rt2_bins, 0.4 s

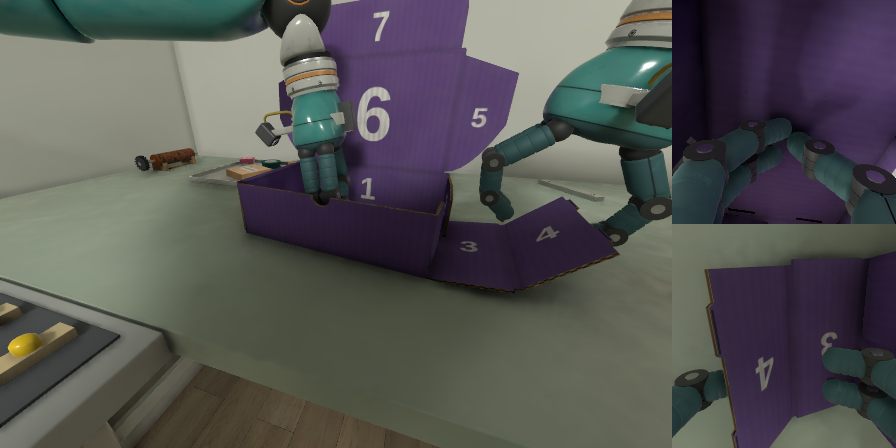R 457 -121 844, 5 21 -98, 21 95 22, 50, tips 0 -34 131, 12 33 132, -12 33 132. L 493 89 822, -4 -20 -98, 100 -8 -2, 0, tips 0 11 146, 12 -3 146, -12 -8 147. Base. Head 13 25. Camera 186 21 955, 88 20 -42, 23 -97 0

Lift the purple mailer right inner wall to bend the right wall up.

0 134 157 171 176 118 127 154 128 128 128 128 128 128 128 128 128 128 128 128 128 128 128 240 128 128 128 128 128 128 128 128 128 128 128 128 128 128
